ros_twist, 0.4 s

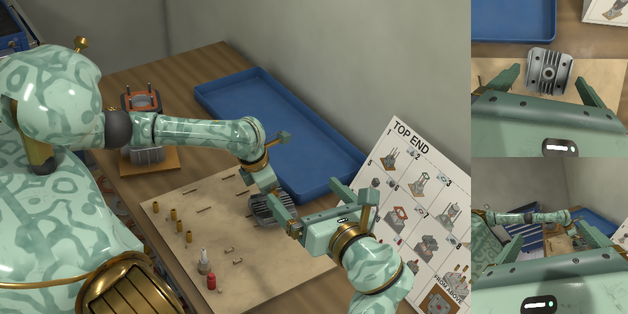R 423 -200 389, 24 97 -7, 97 -24 -9, 110. L 617 81 70, 32 -12 -94, -36 -93 0, 110. Base. Camera -153 -722 1109, 49 60 -64, 77 -64 -1

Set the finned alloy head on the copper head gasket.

right_twist: {linear: {x: 0.000, y: 0.000, z: 0.000}, angular: {x: 0.00, y: 0.00, z: 0.00}}
right_gripper: {position: 0.110}
left_twist: {linear: {x: 0.006, y: 0.001, z: -0.078}, angular: {x: 0.00, y: 0.00, z: 0.00}}
left_gripper: {position: 0.110}
cmd_vel: {linear: {x: 0.000, y: 0.000}, angular: {z: 0.000}}
